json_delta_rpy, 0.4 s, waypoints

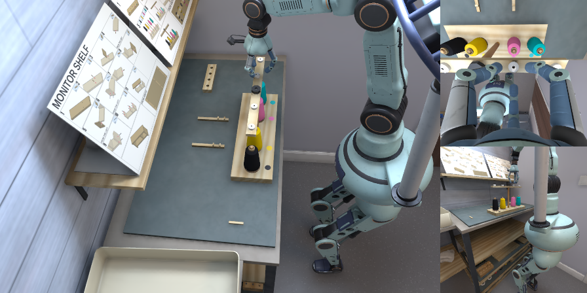R 378 -174 1160, 0 0 -100, -57 -82 0, 46, tips 0 -31 147, 27 16 147, -27 16 147. Base. Camera 374 858 2053, 10 -61 -79, -99 -7 -8

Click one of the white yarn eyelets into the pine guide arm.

{"arm": {"position": {"x": -0.5, "y": 0.6, "z": -18.5}, "rotation": {"roll": -0.4, "pitch": -0.2, "yaw": 0.0}, "thumb": {"thumb_x": 0.0, "thumb_y": -0.6, "thumb_z": -0.1}, "index": {"index_x": 0.7, "index_y": 0.4, "index_z": -0.4}, "middle": {"middle_x": 0.2, "middle_y": -0.3, "middle_z": -0.1}}, "base": {"forward": 0.0, "left": 0.2, "turn_left": 0.0}}
